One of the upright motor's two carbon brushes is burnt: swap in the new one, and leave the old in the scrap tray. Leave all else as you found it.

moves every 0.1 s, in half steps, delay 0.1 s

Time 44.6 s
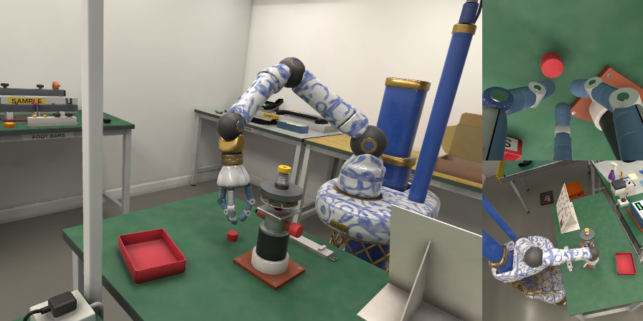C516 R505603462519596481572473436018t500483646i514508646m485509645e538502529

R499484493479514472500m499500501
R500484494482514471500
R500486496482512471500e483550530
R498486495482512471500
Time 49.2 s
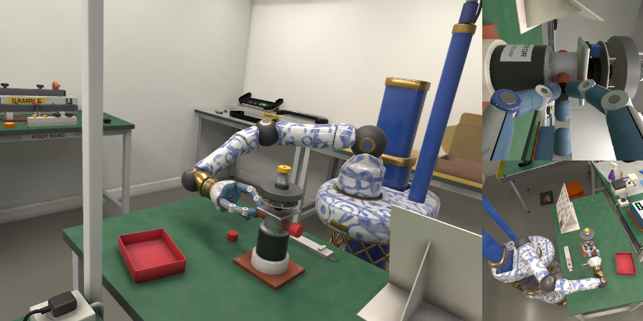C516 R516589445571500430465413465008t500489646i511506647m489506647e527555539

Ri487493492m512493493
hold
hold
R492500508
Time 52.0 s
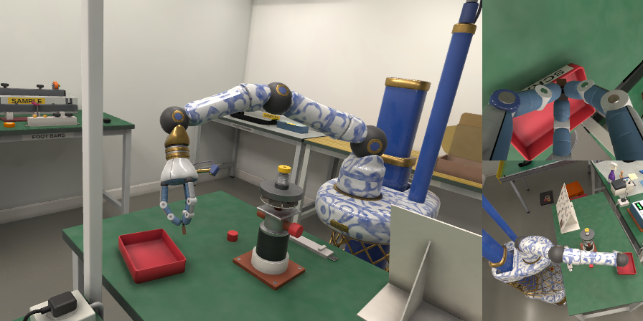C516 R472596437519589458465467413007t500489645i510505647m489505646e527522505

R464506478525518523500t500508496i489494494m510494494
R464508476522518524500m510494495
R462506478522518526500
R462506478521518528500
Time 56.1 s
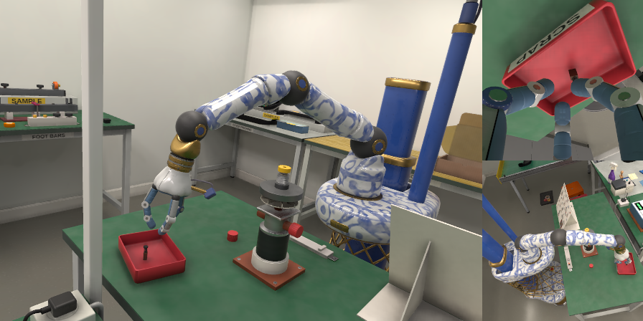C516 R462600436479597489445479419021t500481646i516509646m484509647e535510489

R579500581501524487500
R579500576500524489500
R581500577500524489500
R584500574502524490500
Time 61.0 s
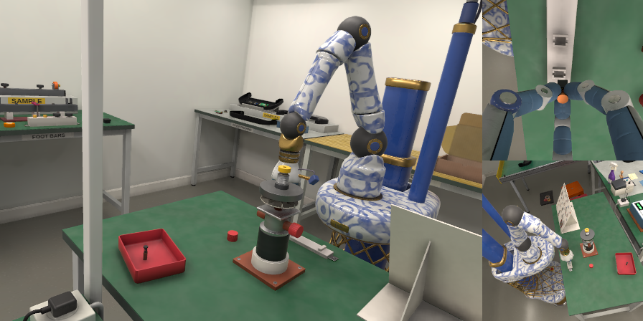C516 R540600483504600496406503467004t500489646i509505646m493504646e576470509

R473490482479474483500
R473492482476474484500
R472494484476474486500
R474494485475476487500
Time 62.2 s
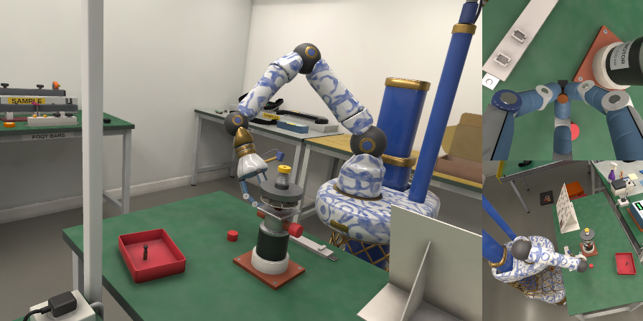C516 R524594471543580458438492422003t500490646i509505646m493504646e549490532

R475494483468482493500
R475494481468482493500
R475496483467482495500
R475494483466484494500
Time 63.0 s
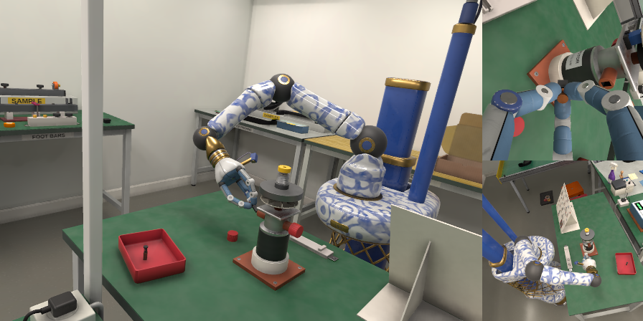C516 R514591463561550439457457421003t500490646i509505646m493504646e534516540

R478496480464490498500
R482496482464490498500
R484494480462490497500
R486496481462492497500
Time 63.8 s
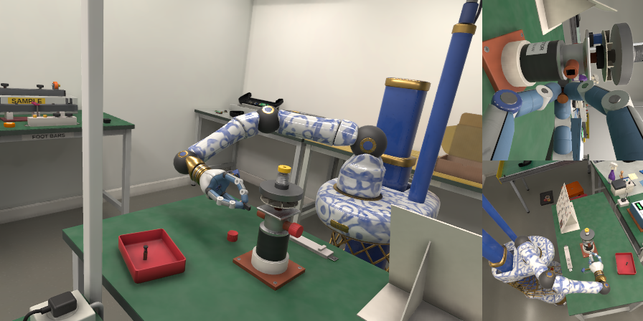C516 R508589454571514430465422449003t500490646i509505646m493504646e526543537

R515502485472498499500
R512500488481500499500
R507500494489500500500
hold
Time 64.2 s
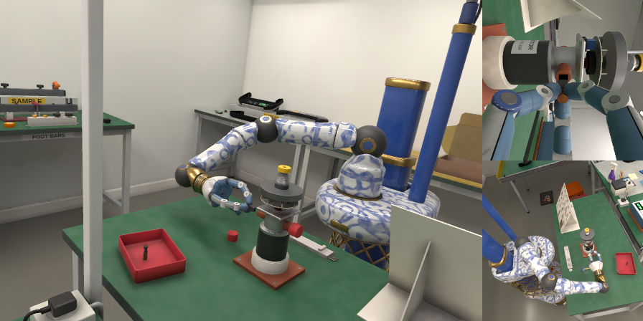C516 R511589451571500430464414464003t500490646i509505646m493504646e526552537

R500500500500500500500
hold
Rt500508496i491495495
R503498497
R505498493
R506500490499498502500
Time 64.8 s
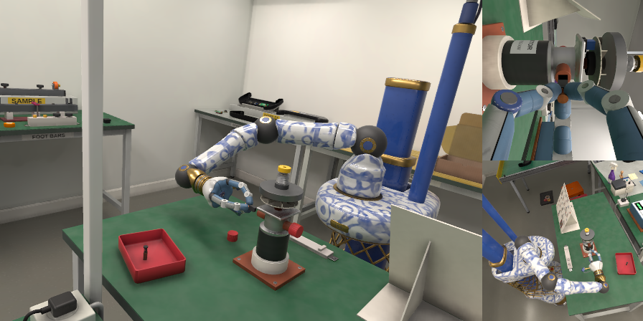C516 R511589451571500430465414464003t500490646i509505646m493504646e526552537

R508500490
R508500492
R508500492
R508500492500498500500
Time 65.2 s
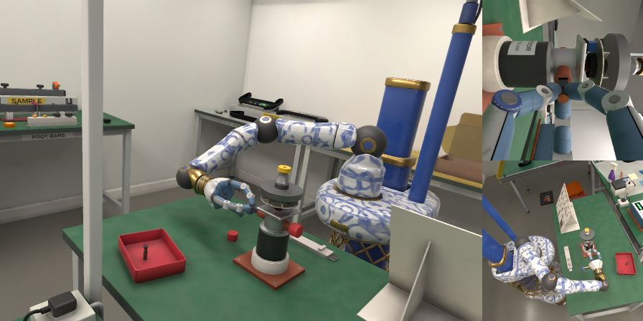C516 R512589449572500430466413464003t500490646i509505646m493504646e525552536

R508498492
R508498492
R508500492
R508500492
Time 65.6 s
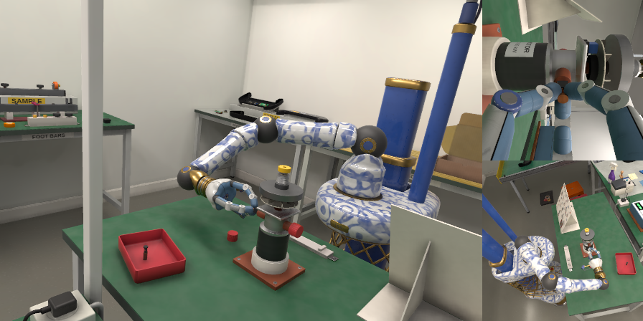C516 R514589447572500431466413464003t500490646i509505646m493504646e525552536

R508500492
R507500494
R507500494
hold
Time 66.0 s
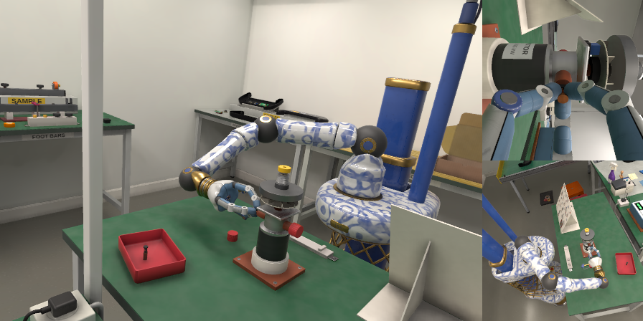C516 R516589446572500431466413464003t500490646i509505646m493504646e525551536

hold
hold
Rt500504498i495498498m505498497
Rt500501500i499500500m501500500
Rt500499500i501500500m499500500
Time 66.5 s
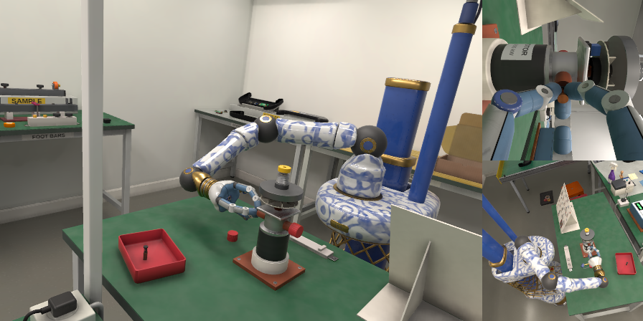C516 R516589445572500431466413464004t500490646i509506646m493504646e525551536

Rt500498500i501500500m499500500
Rt500498499i502501499m498501499
Rt500497499i502501499m498501499
Rt500497500i503502500m497502500
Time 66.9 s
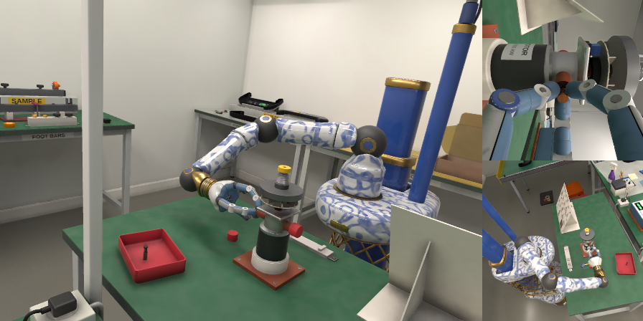C516 R516589445572500431466413464008t500488646i511506646m491505646e525551536

Rt500497501m496503501
R497500503m496502501
R492500510500502500500
R488500514t500499500m498501500
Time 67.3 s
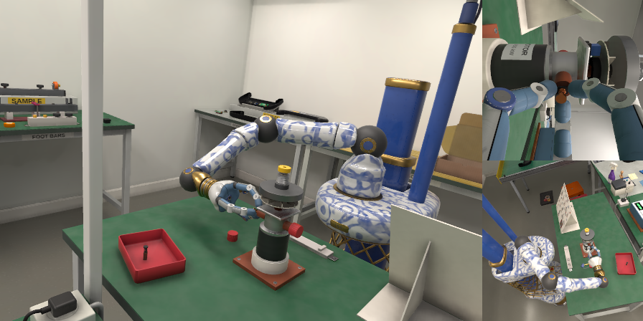C516 R516589446572500431466413464015t500484646i514508646m487508646e525551536

R487498516500502500500i501500500
R491500511
R495500507
hold
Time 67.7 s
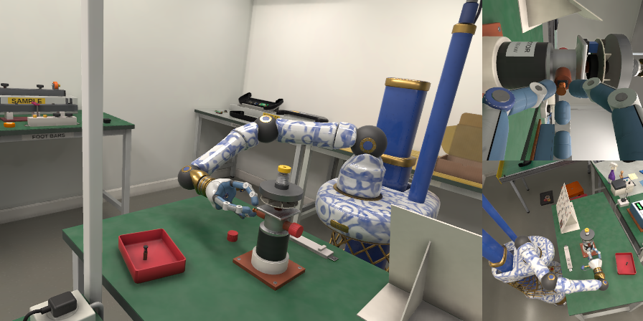C516 R513589448571500430465413464017t500483646i514508646m485508646e526551537

hold
hold
Rt500504500i497498500m504498500
hold
R501500498t500504500i496498500m504498500
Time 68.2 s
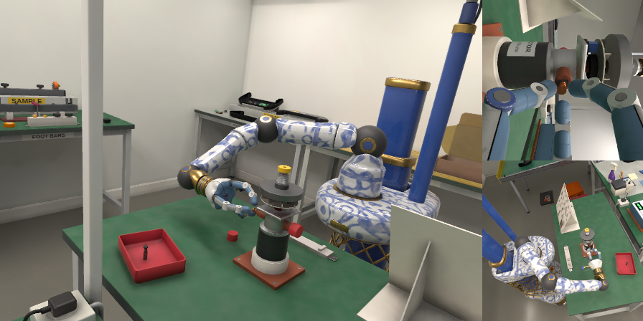C516 R513589449571500430465413464014t500485646i513507646m487508646e526552537

Rt500504500i496498500m504498500
Rt500504500i496498500m504498500
Rt500504500i496498500m504498500
Rt500504500i496498500m504497500
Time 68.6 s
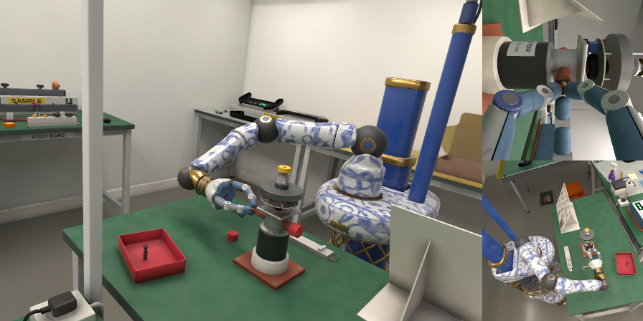C516 R513589449571500430465413464004t500490646i509505646m491505647e526552537

Rt500504500i496498500m504497500
R503498499t500501500i499499500m501499500
R503498497t500505498i494496497m506496497
R507500494t500509495i489494493m511494493
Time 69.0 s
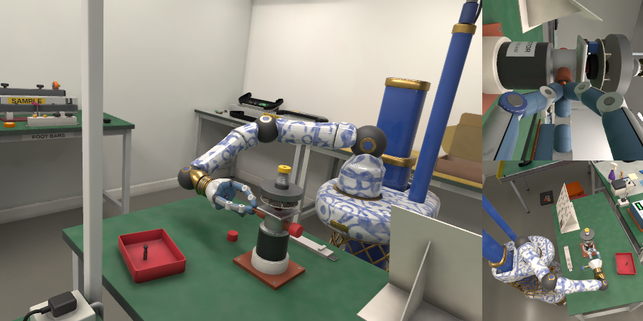C516 R513589448571500430465413464000t500492647i507504647m493504648e526551537

R507500494t500510495i487493492m513492492
R507500494
R507500494
R504500495
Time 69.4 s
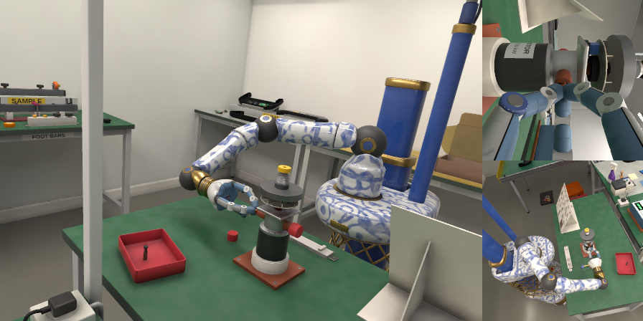C516 R515589447571500430465413465000t500493647i506504647m494504647e526551537

R500500500t500504498i495497497m505497497
hold
Rt500503498i496497497
Rm505497497
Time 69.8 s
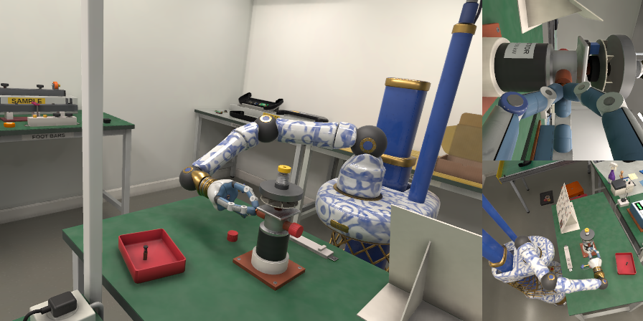C516 R515589447571500430465413465000t500493647i507504647m494504647e526551537

hold
hold
R486500514501500503500t500503499i496498498m504498498
R474500526501500507500t500494500i503502500m496502500
R477504525506500518500t500482500i514508500m485509500
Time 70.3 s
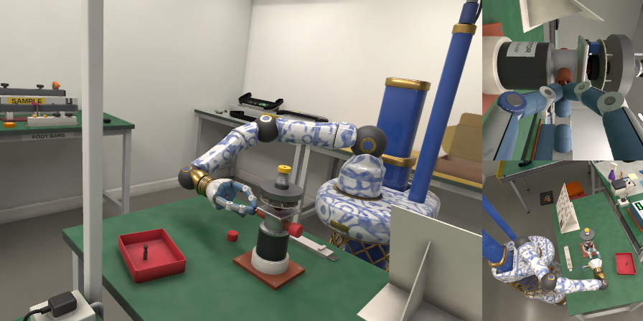C516 R513589449571502430467413464000t500492647i507504647m494504647e526551537

R487506516510500528500t500482500i519511500m480512500
R495508513512498533500t500483500i517510500
R495510511514496534500i510506500
R496510509514496534500t500496500m496502500
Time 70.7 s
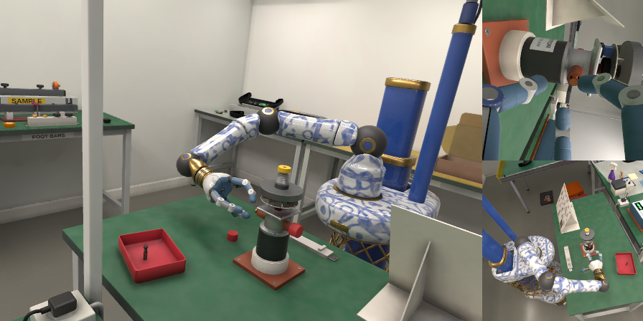C516 R510591453570521431485411458041t500471647i525514646m475515647e526545538

R497508507514496534500t500499500i501501500
R496508509513494536500
R496510509514494534500
R497510507514494534500
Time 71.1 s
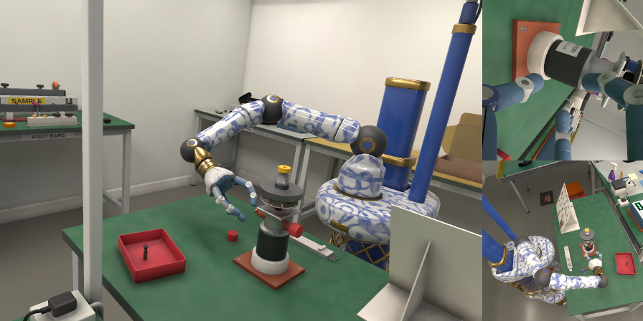C516 R509594455564544437508415449046t500469647i527516646m473516647e528534539

R497508507516492535500
R497508507517490533500
R497510507515490532500
R499510508517490533500
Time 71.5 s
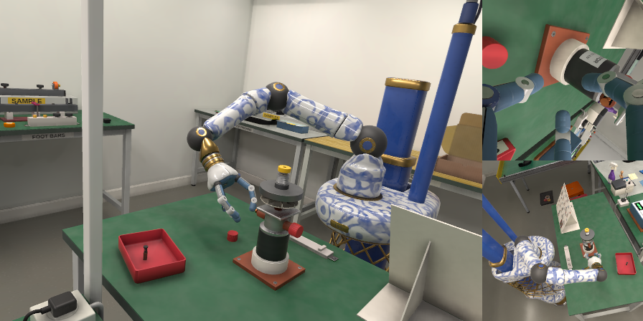C516 R508597457554565447531426441046t500469647i527516646m473516647e530523538

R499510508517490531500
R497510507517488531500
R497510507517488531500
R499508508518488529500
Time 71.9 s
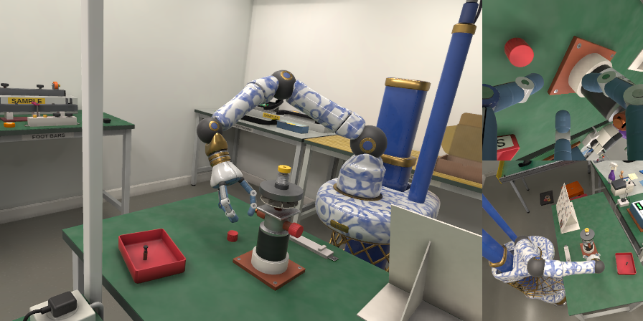C516 R507599459541582460552443436046t500469647i527516646m473516647e533513535

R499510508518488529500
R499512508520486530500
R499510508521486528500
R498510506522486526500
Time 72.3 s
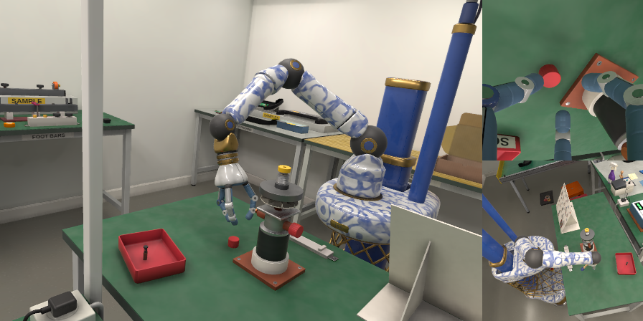C516 R506602461525594475568465436046t500469647i527516646m473516647e537503529

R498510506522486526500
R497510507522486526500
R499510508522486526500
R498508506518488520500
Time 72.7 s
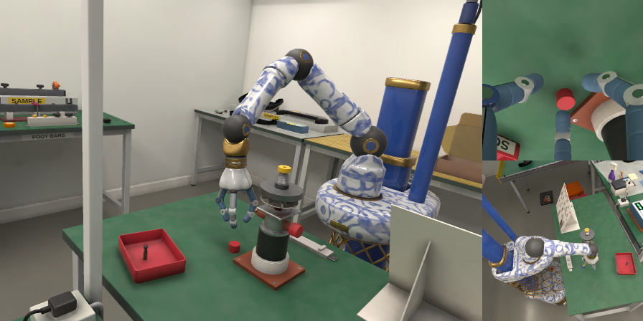C516 R505605463508599492579488440046t500469647i527516646m473516647e541495520

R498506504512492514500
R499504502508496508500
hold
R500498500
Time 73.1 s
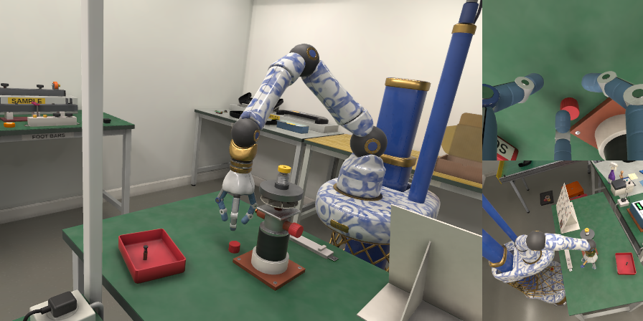C516 R505606463500600500583500444046t500469647i527516646m473516647e544492514

hold
hold
hold
R502502486
R505502467
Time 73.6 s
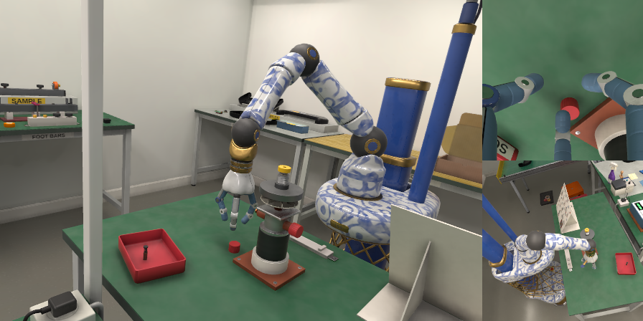C516 R505606463500600500582500443046t500469647i527516646m473516647e544492514

R506504450
R507504442
R506504448e487518473
R503502462
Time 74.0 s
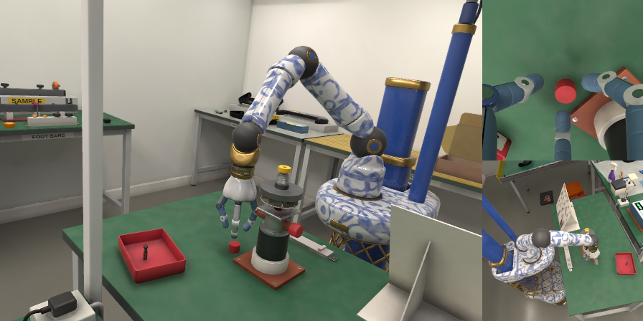C516 R506607453500600500583500444046t500469647i527516646m473516647e542494508

R501502481
R501500492
hold
hold
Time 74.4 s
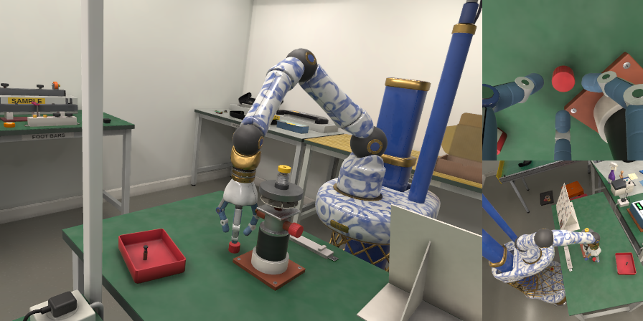C516 R506607449500600500583500444046t500469647i527516646m473516647e541496505

R500518500t500503500i498499500m503498500
R501538498m503498499
R501546498t500506498i493496498m508495497
R501540498t500501500i500500501m501499500
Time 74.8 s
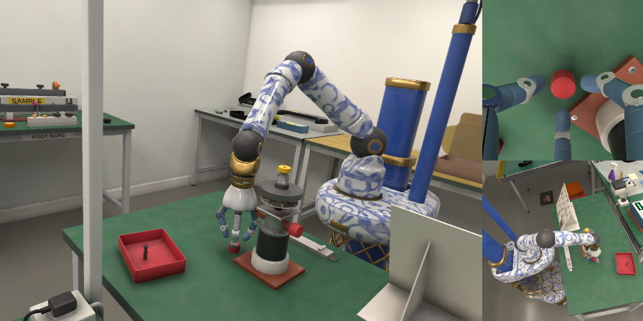C516 R507612449500600500582500443041t500472647i525515646m476514646e540498504

R502526501t500503499i497498499m503498499
Rt500499501i501500501m498501501
R500500500499500502500
hold
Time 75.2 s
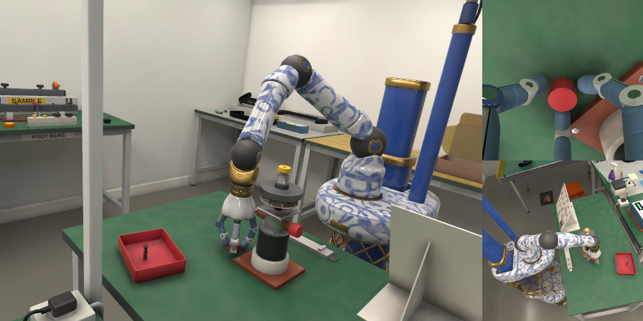C516 R507617449500600500582500443036t500474646i523513646m478513646e538501503

hold
Rt500503500i497499500m502499500
Rt500505500i495498500m504498500
Rt500505500i495498500
